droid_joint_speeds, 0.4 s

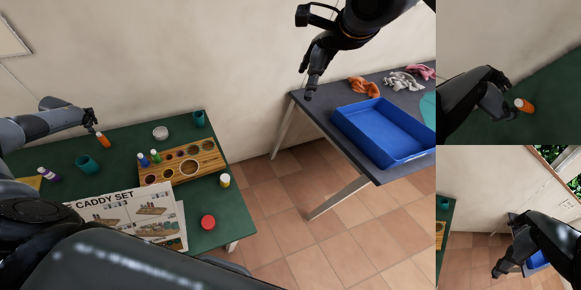R joints 77 58 -41 103 -114 97 -127, 550 -84 497, 0 0 -100, 100 0 0, 96, tips 17 -13 122, 29 106 123, 6 107 125, -18 107 121. L joints 29 82 -62 59 79 -25 38, 505 746 143, -1 0 -100, -77 -64 1, 50, tips 17 -14 124, 27 -79 124, 6 -80 124, -13 -41 66. Torso joints 803. Base. Head 16 52. Camera 122 21 731, 59 17 -79, 28 -96 0

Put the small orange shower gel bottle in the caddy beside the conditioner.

[0.00, 0.00, 0.00, 0.00, 0.00, 0.00, 0.00, 0.00, 0.000, 0.000, 0.000, 0.000, 0.000, 0.000, 0.000, 0.000, 0.000, 0.000, 0.000, 0.000, -0.01, -0.10, -0.01, -0.11, -0.04, 0.04, 0.02, 0.49, 0.000, -0.003, 0.000, 0.000, 0.000, 0.000, 0.000, 0.000, 0.000, 0.000, 0.000, 0.000, 0.000, 0.000, 0.000, 0.000, 0.00, 0.00]
